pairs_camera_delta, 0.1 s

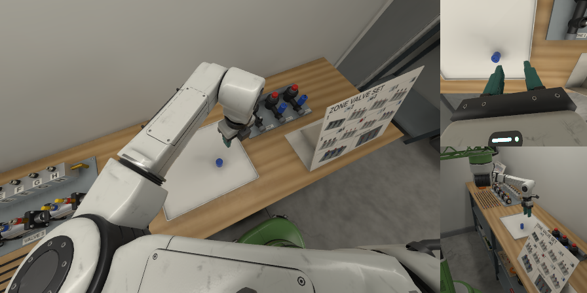R 45 -26 504, 0 37 93, 82 -53 21, 43. Base. Head -28 68. Camera 629, 0 -37 -93

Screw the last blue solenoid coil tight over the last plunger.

position x=-33 y=+40 z=+15 rotation rx=-0.5 ry=-3.2 rz=-7.9 | base forward=+0 left=+0 turn_left=+0.0 | head pan=+0.0 tilt=-0.1
